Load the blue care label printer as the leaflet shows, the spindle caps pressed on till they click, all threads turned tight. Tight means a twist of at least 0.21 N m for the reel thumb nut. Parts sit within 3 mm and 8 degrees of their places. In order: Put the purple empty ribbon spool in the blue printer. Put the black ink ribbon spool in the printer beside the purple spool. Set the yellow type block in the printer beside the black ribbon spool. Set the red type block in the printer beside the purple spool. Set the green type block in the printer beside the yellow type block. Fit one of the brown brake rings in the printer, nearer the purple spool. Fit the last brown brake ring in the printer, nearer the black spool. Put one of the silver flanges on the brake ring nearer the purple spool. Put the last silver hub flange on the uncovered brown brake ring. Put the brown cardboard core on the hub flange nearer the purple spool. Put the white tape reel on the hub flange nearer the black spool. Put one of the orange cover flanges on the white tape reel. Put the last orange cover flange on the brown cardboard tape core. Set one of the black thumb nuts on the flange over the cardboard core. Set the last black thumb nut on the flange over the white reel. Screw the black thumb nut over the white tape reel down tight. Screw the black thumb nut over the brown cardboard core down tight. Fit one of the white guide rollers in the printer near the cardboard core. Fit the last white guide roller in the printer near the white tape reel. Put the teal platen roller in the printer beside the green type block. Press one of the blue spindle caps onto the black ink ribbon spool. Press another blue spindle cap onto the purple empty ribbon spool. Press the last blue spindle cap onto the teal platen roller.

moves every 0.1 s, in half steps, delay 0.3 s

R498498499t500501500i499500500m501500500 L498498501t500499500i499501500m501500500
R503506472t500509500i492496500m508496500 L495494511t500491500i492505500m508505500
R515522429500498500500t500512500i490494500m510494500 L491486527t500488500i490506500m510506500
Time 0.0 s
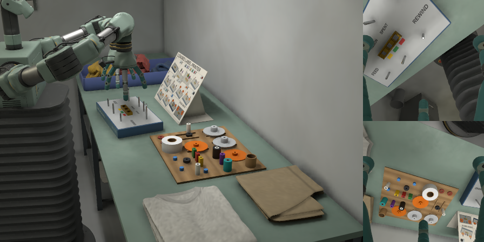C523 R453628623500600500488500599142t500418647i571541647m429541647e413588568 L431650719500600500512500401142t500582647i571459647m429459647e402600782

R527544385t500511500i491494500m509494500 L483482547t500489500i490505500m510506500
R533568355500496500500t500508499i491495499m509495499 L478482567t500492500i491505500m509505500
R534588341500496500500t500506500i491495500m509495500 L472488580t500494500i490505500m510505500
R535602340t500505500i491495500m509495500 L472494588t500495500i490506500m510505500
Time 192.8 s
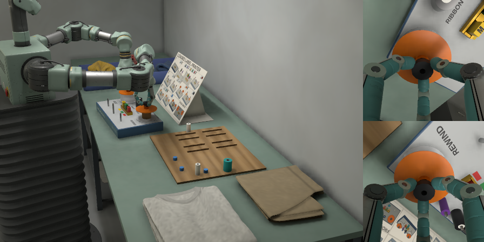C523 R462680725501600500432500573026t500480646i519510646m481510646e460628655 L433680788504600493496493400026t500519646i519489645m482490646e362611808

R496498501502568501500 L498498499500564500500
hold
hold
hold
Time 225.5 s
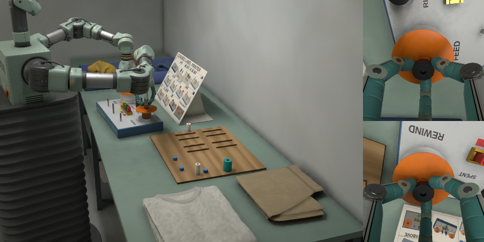C523 R462681725500600500487500599026t500480646i519506646m484515646e460630655 L433682788500600499434500424026t500520647i517486646m481493647e366606804

hold
hold
R502498499t500510496i485499494m512484492 L503496497502522499500t499485493i483516489m523500490
R504498499t500503498i495501498m504494498 L503496497502544499500t499485493i482514489
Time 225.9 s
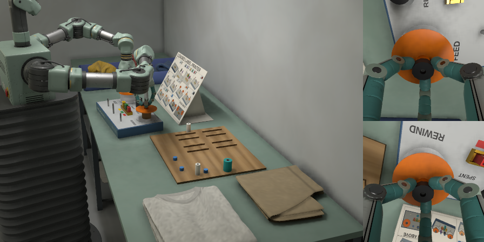C523 R462681725500600500483501599025t500480646i518507646m483515647e460630655 L433682788500600499437499423026t500520647i519489647m482492647e365606804

R504490499t500499500i501501500m499500500 L503496495502564499500
R502480499t500498500i501502500m497501500 L503496497502570501500
R502474499t500497500i501503500m496501500 L503496497500560500500
R501472498t500496500i501503500m496502500 L501496496500548500500
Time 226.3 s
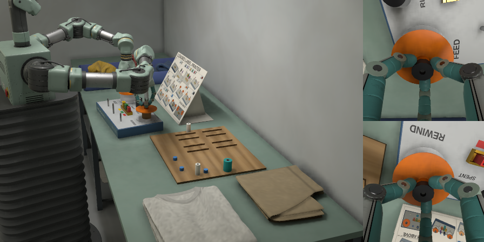C523 R462681725500600500483501599026t500480646i519506646m483515647e460630655 L433682788500600500432500427026t500520647i521493646m481492647e366606804

R499474498t500490500i507507499m491502500 L501496498501536498500i485514490m523504490
R499476498i508508500m492501500 L501496498501530498500
R499502498i506506500m494500500 L499498498500496500500
Rm497499500
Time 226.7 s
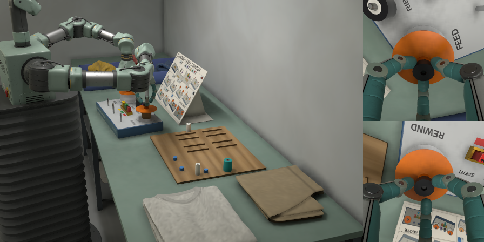C523 R463679725500600500484500599034t500476646i522509647m480517647e460628656 L433682788500600500412500452025t500520647i518491646m482489647e366605804

R499512498i500501500
hold
hold
L499496498501496498500t500489495i489510493m516505493
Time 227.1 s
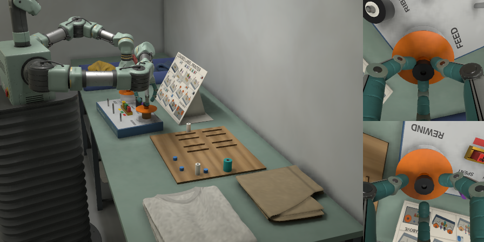C523 R463678725500600500484500599050t500467646i529516646m472517647e460627656 L433682788500600500411500455025t500520647i518490646m482489647e366605804

L501496498501492498500t500497499i497503499m505501499
L501496498501484498500t500501500i501500500m499500500
L501496498500474500500t500502500i502499500m498499500
L498496499500446500500t500503500i503498500m498498500
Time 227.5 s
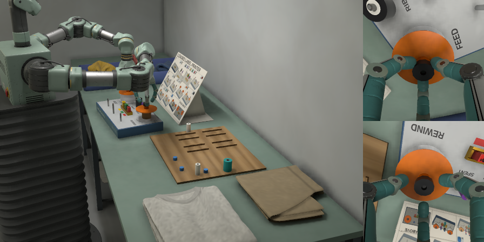C523 R463678725500600500484501599050t500467646i529517646m471517647e460628656 L433682788500600500412500453026t500520647i518490646m482489647e366605804

L498498499500416500500t500504500i504498500m496497500
L497498497500394500500t500505499i503497500m496497499
L497498497500388500500i502498500m497499499
L497496497500416500500t500501499
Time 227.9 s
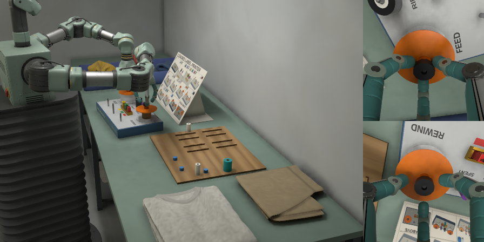C523 R463678725500600500484501599050t500467646i529517646m471517647e460628656 L433682788500600500421500438032t500524647i521489646m479488648e366605804

L498496499500450500500
hold
hold
hold
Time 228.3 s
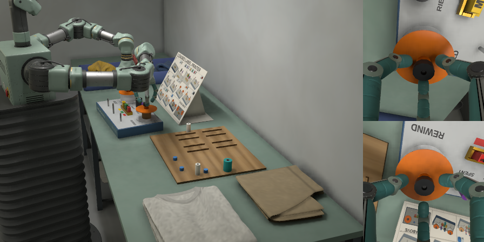C523 R463678725500600500484501599050t500467646i529517646m471517647e460628656 L433682788500600500460500408039t500528646i523487646m476486647e366607804

hold
L497498497500502500500t500496500i496502500m505503500
L497498497500504500500
L497498497500508500500t500496500i496502500
L497498497500512500500t500496500i496502500m505503500
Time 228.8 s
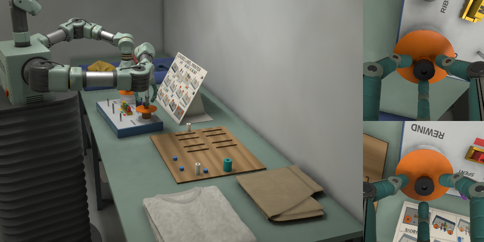C523 R463678725500600500484500599050t500467646i529517646m471517647e460628656 L433682788500600500469500405039t500527646i523487647m476486647e366607804

L499498498501520498500t500496500i496502500m505503500
L499498498501530498500t500498501i500501500m501500500
L499498498500544500500t500496498i493505497m508504496
L499498498500558500500t500491495i487508493m514507492
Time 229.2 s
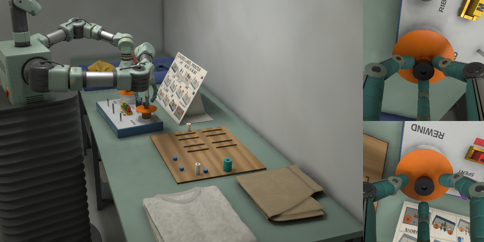C523 R463678725500600500484500599050t500467646i529517646m471517647e460628656 L433682788500600500466500406030t500523646i520488647m480489647e366607805

L499498498500568500500m514507493
L499496498500572500500t500491496i488510493m515506493
L497496497502574501500t500489496i488512493m518504492
L497496497502574501500t500488495i488515492m521503491
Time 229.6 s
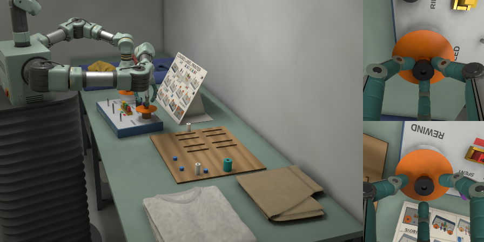C523 R463678725500600499484501599050t500467646i529517646m471517647e460628656 L433682788500600500444500417026t500521646i517488646m481492646e366607804

L499496498500576500500t500487494i488517491m521501491
L499496496500572500500i489520491m522499491
L499494496500554500500t500488495i491522491m522496492
Li492525491m523494492
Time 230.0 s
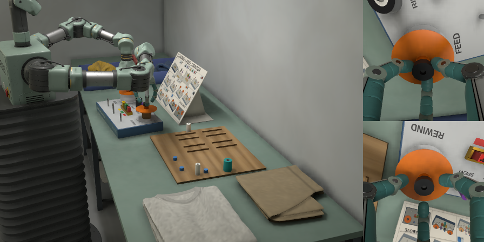C523 R463678725500600499484501599050t500467646i529517646m471517647e460628656 L433682788500600500417500444026t500520646i515484646m480496646e366605804

L499496498500496500500m524492492
hold
Li489523490
hold
